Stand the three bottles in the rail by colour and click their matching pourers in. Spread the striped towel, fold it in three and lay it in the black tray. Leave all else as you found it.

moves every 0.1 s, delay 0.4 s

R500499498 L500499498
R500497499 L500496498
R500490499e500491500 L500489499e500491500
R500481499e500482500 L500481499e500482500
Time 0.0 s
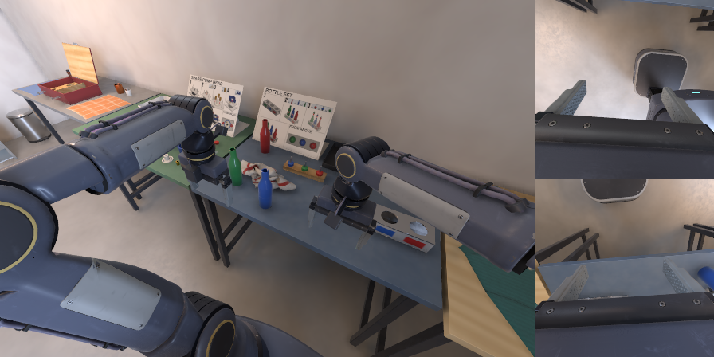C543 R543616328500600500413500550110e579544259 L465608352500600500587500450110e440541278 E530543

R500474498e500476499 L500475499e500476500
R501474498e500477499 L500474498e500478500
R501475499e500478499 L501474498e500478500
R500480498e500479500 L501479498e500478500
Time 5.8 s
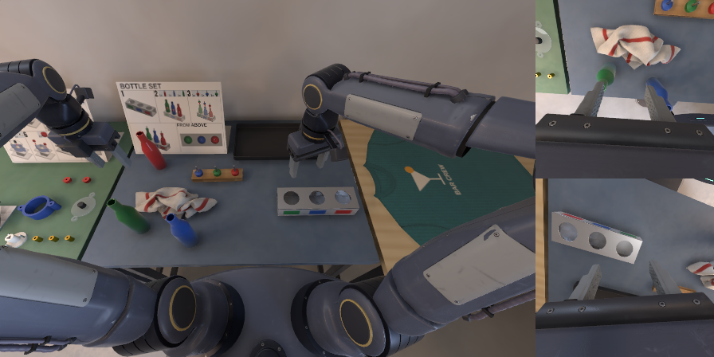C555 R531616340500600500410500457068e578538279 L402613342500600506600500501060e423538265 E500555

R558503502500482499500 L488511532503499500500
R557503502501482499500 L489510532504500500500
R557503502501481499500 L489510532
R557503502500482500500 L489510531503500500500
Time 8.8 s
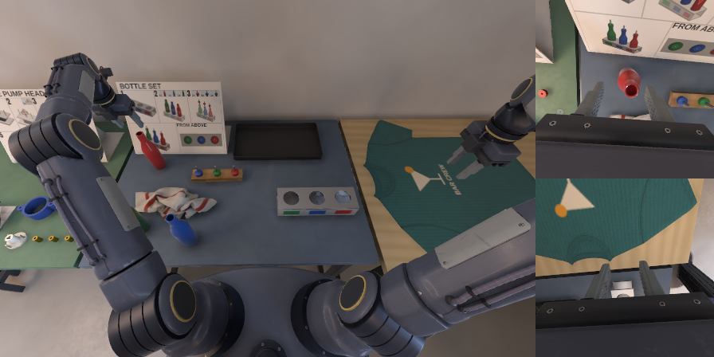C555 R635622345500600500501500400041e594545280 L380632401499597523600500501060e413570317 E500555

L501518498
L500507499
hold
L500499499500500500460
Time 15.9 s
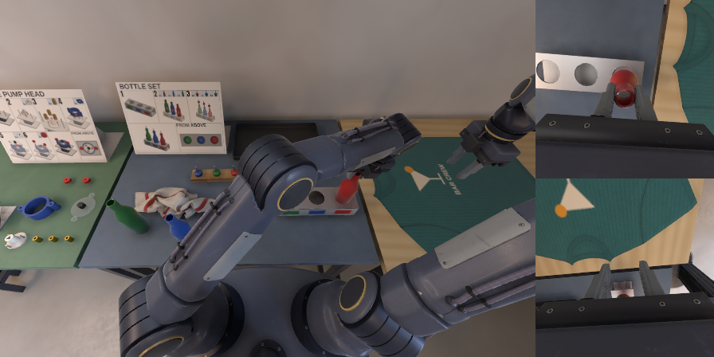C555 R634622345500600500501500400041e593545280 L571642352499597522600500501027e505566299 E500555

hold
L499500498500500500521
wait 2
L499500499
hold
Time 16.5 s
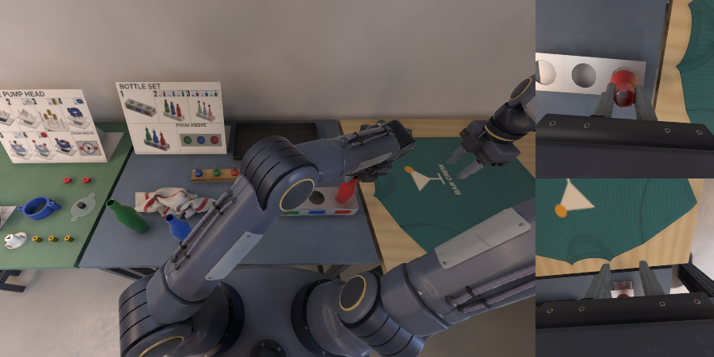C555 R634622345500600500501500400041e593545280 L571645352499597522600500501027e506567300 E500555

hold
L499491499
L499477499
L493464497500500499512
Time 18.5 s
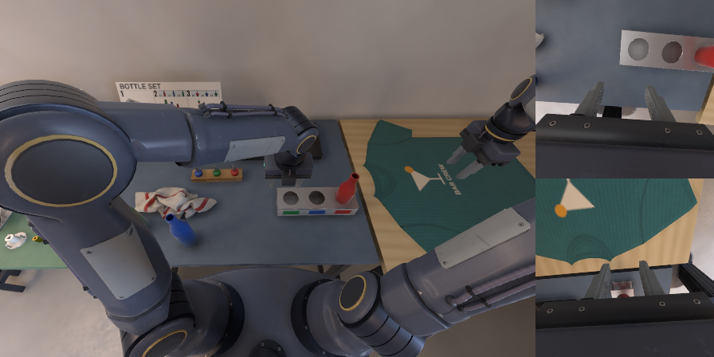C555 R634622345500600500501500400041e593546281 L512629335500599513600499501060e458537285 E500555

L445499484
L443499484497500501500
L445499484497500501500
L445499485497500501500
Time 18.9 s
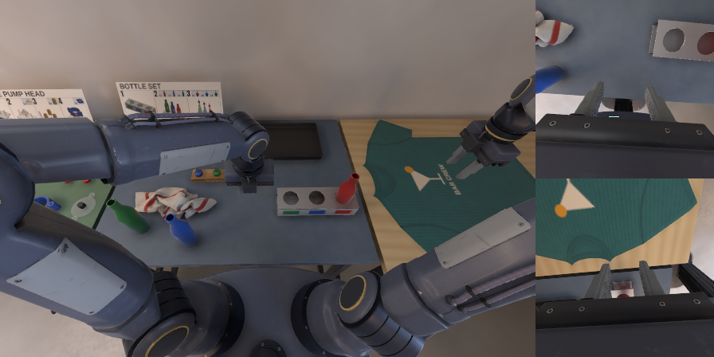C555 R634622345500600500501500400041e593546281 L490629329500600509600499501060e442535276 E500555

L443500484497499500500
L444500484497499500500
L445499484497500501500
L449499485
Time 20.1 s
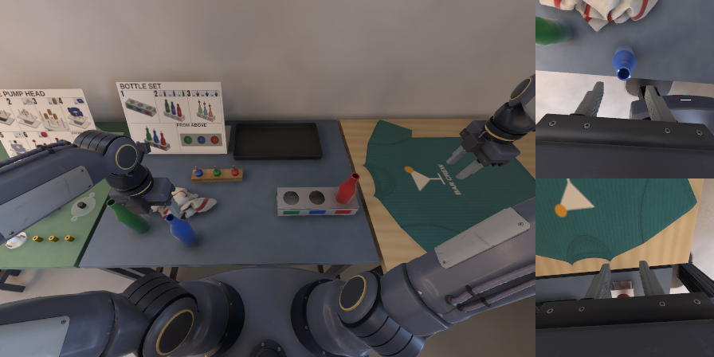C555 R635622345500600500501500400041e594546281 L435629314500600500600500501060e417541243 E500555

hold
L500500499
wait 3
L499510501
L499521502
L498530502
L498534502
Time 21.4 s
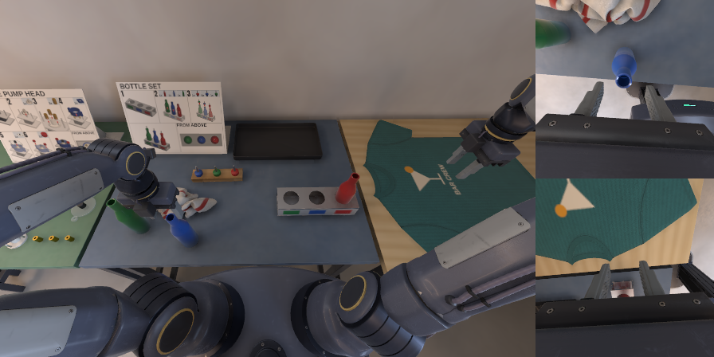C555 R635622345500600500501500400041e594546281 L435634315500600500600500501060e420539248 E500555

hold
L500499500500500500460
L500499500500500500460
L500499499500500500460
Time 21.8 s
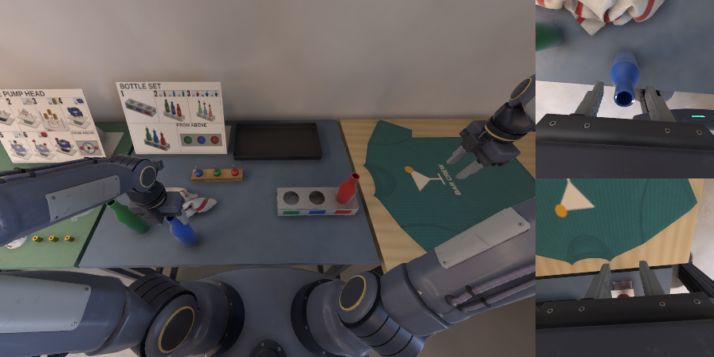C555 R635622345500600500501500400041e594546281 L435646315500600500600500501060e423537256 E500555

L499500498500500500460
L499500499500500500462
hold
hold
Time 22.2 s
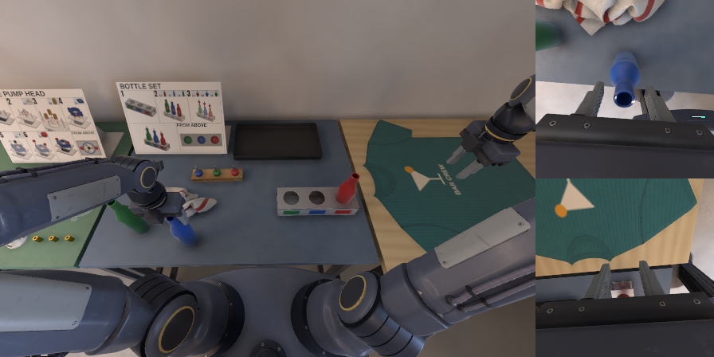C555 R635622345500600500501500400041e594546281 L435647315500600500600500501052e423537257 E500555

hold
hold
hold
L500485499
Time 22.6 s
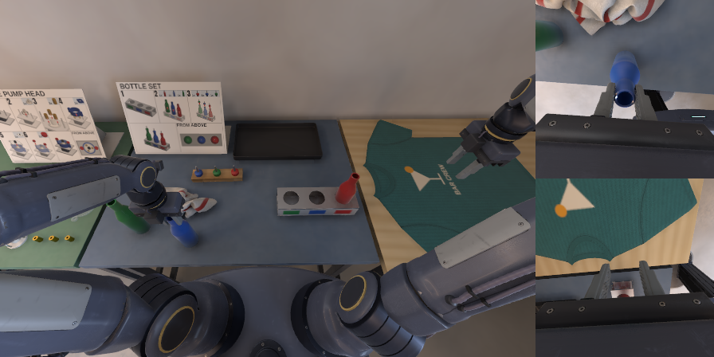C555 R635622345500600500501500400041e594546281 L435646315500600500600500501027e423537257 E500555

L500470499
L500455499
L504449500
L519459505
L536474511
L548490514
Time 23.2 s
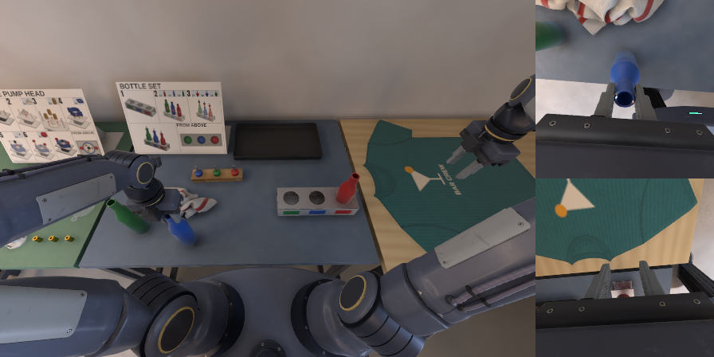C555 R635622345500600500501500400041e594546281 L435641315499600499600501501027e421538252 E500555

L553496516
L553500515
L553500515
L553500515
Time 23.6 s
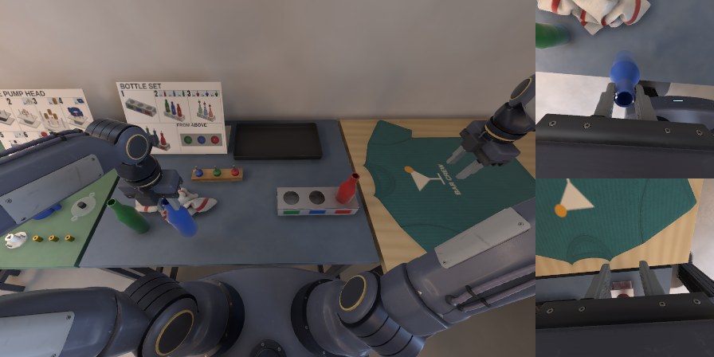C555 R635622345500600500501500400041e594546281 L442625318499600500600501502027e419540248 E500555

L553500516501500499500
L554500516e534497532
L553500515
L553500515
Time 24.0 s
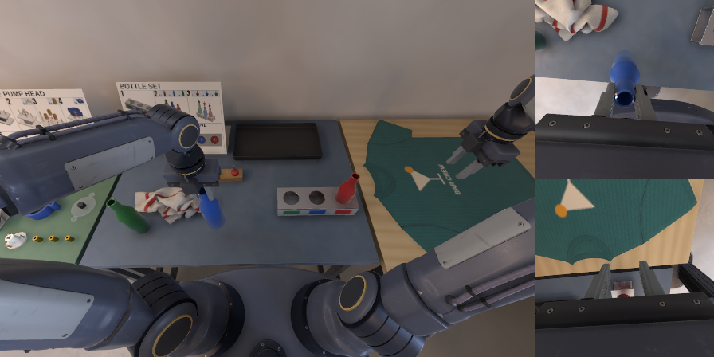C555 R635622345500600500501500400041e594546281 L461624323499600499600501501027e426536263 E500555

L552500515
L552500515
L552500516
L552500515
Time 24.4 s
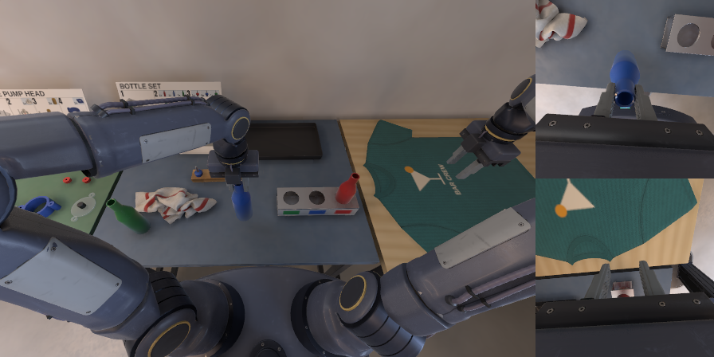C555 R635622345500600500501500400041e593545281 L486625331499600500600501501027e440535276 E500555

L551500515
L552500515
L552500516
L553500515
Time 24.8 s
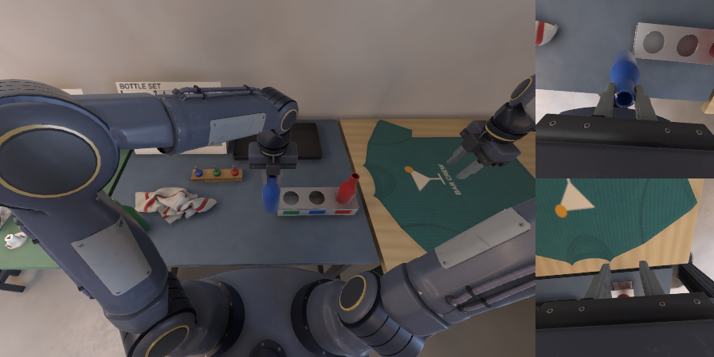C555 R634622345500600500501500400041e593545281 L505625337499600500600501501027e455537288 E500555

L551500515
L539505511
L525509507
L512507503
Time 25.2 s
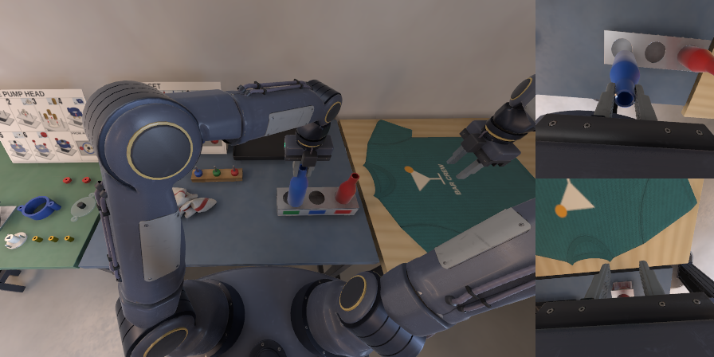C555 R634622345500600500501500400041e593545280 L527626343499600500600501502027e472544296 E500555

L503501501
hold
hold
hold
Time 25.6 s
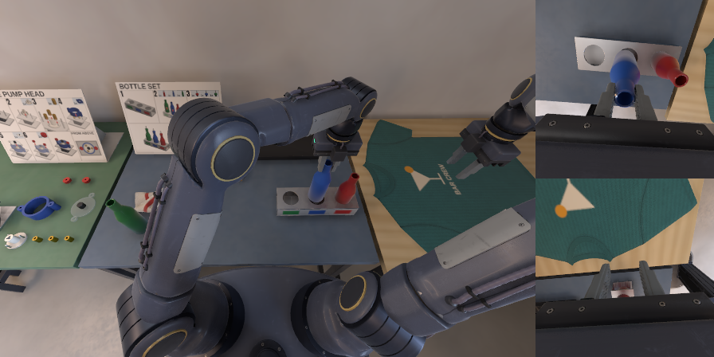C555 R634622345500600500501500400041e593545280 L545628349499600500600501501027e486553302 E500555

hold
hold
L498498499
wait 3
L498506498
L498514497
L498526497
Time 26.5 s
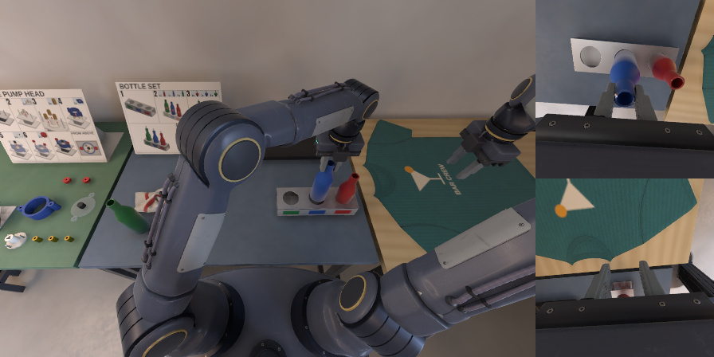C555 R634622345500600500501500400041e593545280 L548629350500600500600500501027e487554303 E500555

L498532498
L498532499
L499523499
L499512499
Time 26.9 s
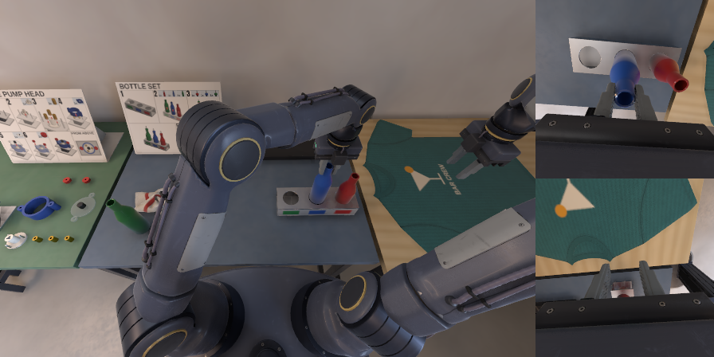C555 R634622345500600500501500400041e593545280 L547633350500600500600500501027e487554303 E500555

hold
hold
hold
L499500499500500500521
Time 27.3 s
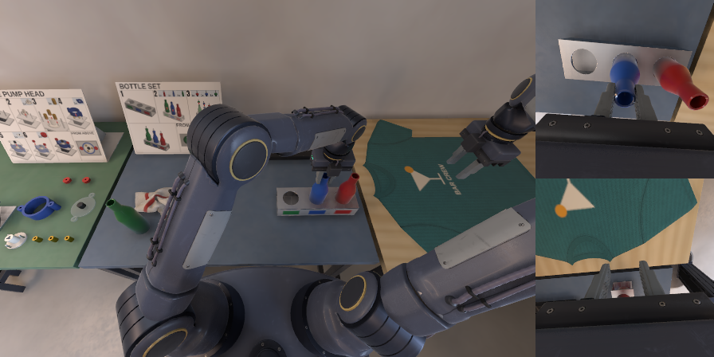C555 R634622345500600500501500400041e593545280 L547645350500600500600500501027e489557305 E500555

hold
hold
hold
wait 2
L499491498
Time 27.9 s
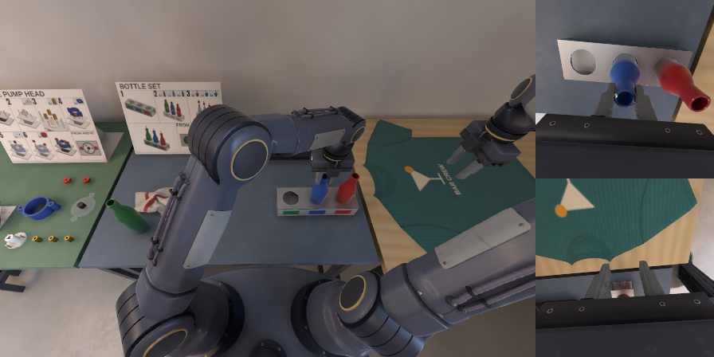C555 R634622345500600500501500400041e593545280 L547645350500600500600500501027e489557305 E500555

L499477499
L493465498500500500512
L482462496
L468469495
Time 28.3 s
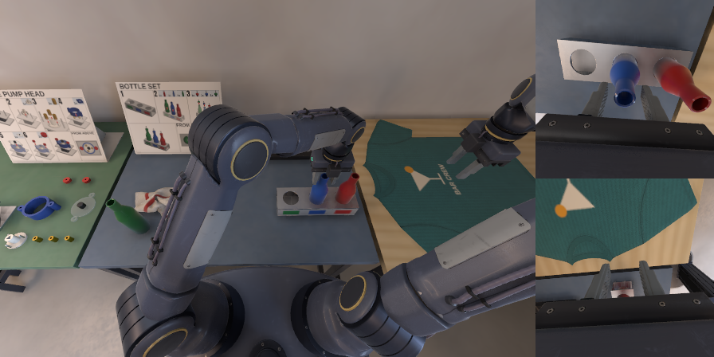C555 R634622345500600500501500400041e593545280 L547645350500600500600500501048e489557305 E500555

L455483493
L446495492
L443499491
L443499491
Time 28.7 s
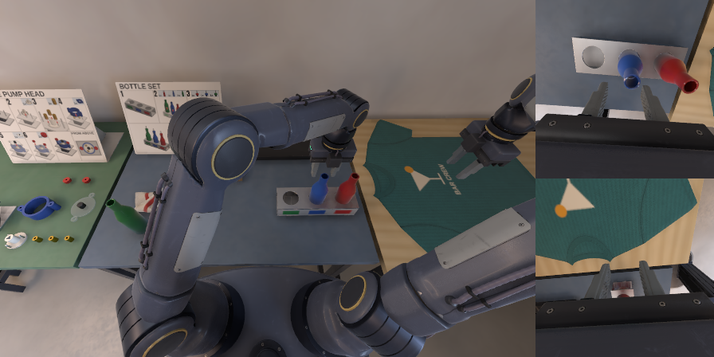C555 R634622345500600500501500400041e593545280 L543632349500600500600500501048e485553303 E500555

L444499491
L444499491
L444499492
L444499492
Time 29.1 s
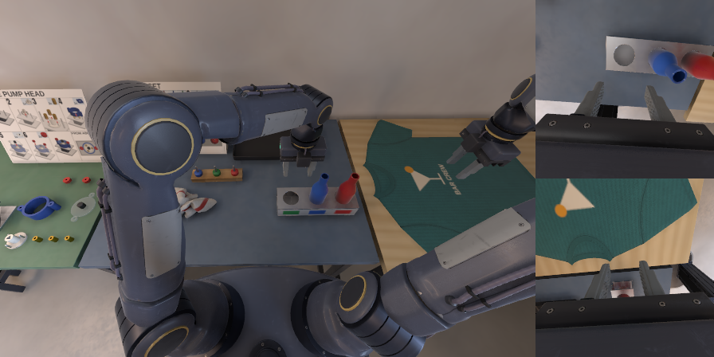C555 R634622345500600500501500400041e593545280 L522630346500600500600500501060e469544297 E500555

L444499491
L443499491
L444499491
L443499491
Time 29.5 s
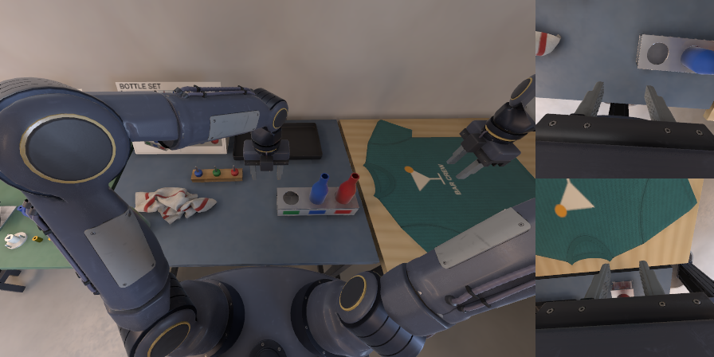C555 R634622345500600500501500400041e593545281 L499629343500600500600500501060e454538290 E500555

L443499491
L444499492
L444499492
L445499491
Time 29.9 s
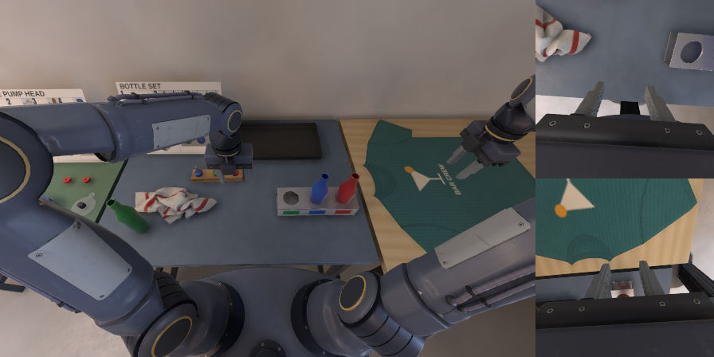C555 R634622345500600500501500400041e593546281 L479629340500600500600500501060e440536281 E500555

L443499491
L444499491
L444499491
L445499491
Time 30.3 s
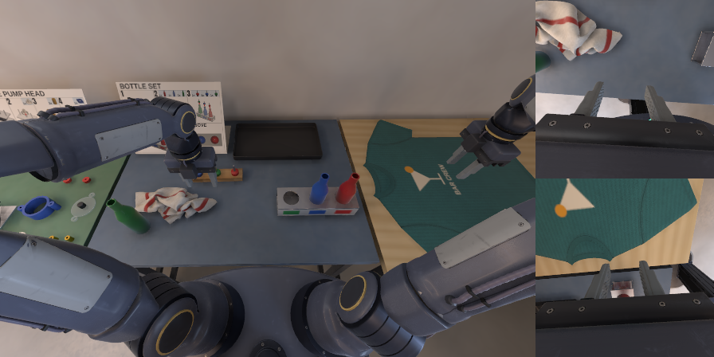C555 R635622345500600500501500400041e594546281 L453629336500600500600500501060e430536271 E500555

L445499492
L445499492
L443499491
L444500491
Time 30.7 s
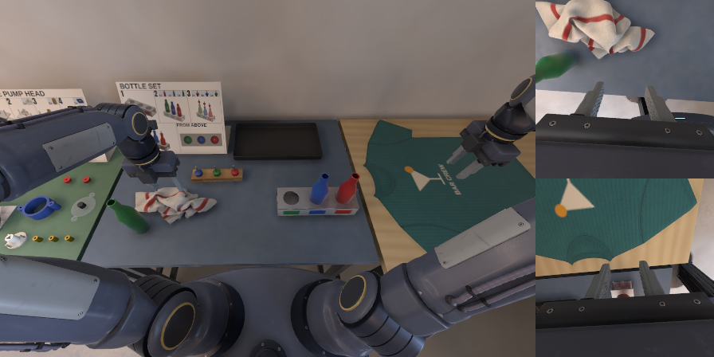C555 R635622345500600500501500400041e594546281 L430629333500600500600500501060e425537263 E500555

L445500492
L449499493
L459499493
L473499495
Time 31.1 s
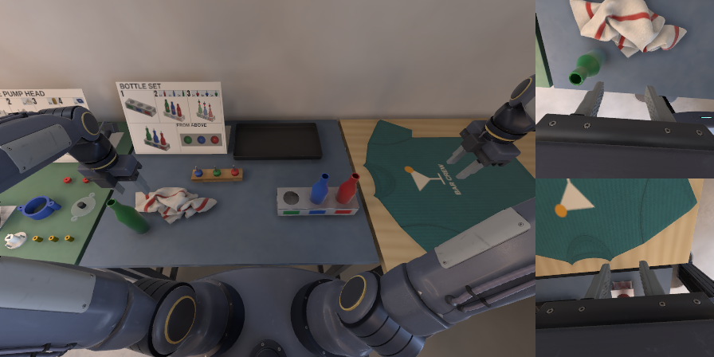C555 R635622345500600500501500400041e594546281 L410629330500600500600500501060e424537260 E500555

L488499497
hold
L500500499
hold
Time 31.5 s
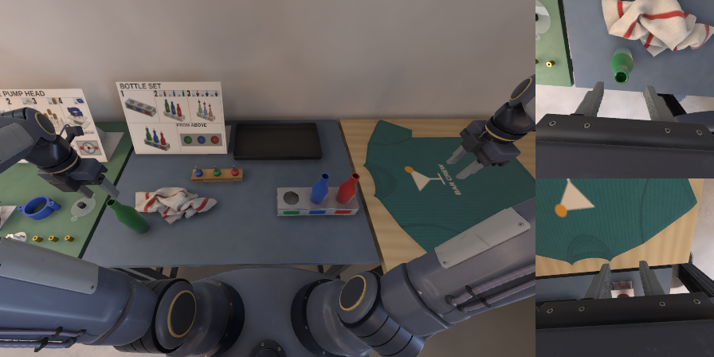C555 R635622345500600500501500400041e594546281 L389629327500600500600500502060e424537264 E500555

L501506499
L502515500
L503526500
L503532500
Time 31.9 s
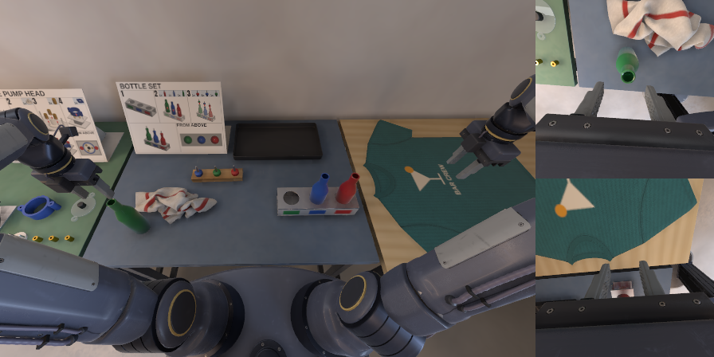C555 R635622345500600500501500400041e594546281 L387629327500600500600500501060e423537265 E500555

L503533500
L501529499
L500518499
L500508498
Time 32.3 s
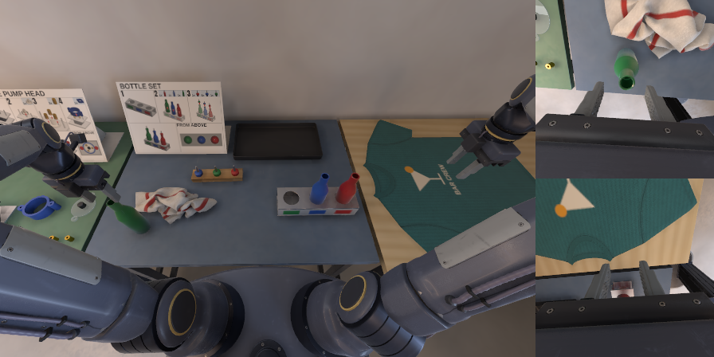C555 R635622345500600500501500400041e594546281 L388635327500600500600500501060e423538268 E500555

L500501499
hold
L500499500500500500460
L500500499500500500460
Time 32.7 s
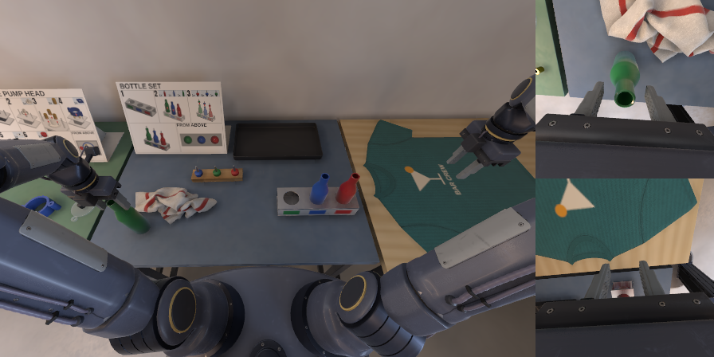C555 R635622345500600500501500400041e594546281 L388647327500600500600500502060e423539275 E500555

L500500499500500500460
hold
L500499499500500500460
L500499499500500500462
hold
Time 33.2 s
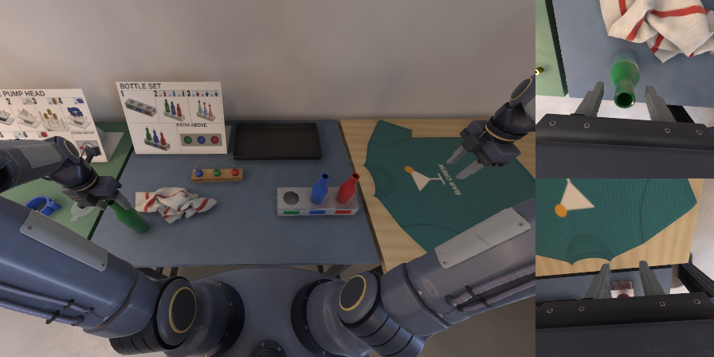C555 R635622345500600500501500400041e594546281 L389647327500600500600500502060e423540276 E500555

hold
hold
hold
hold
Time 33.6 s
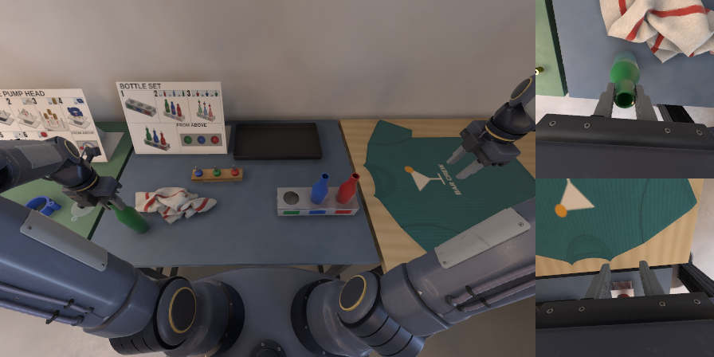C555 R635622345500600500501500400041e594546281 L389647327500600500600500502027e423540276 E500555

hold
hold
hold
L501499499
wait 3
L500484499
L500467499
L501451500
L507447500
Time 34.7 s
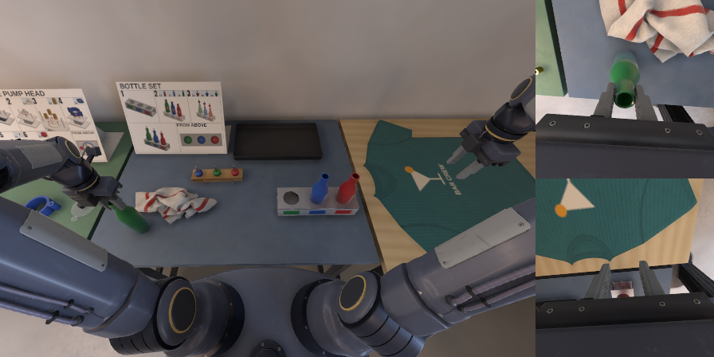C555 R635622345500600500501500400041e594546281 L389647327500600500600500502027e423539275 E500555

L524460503
L542477506
L555492508
L557497509
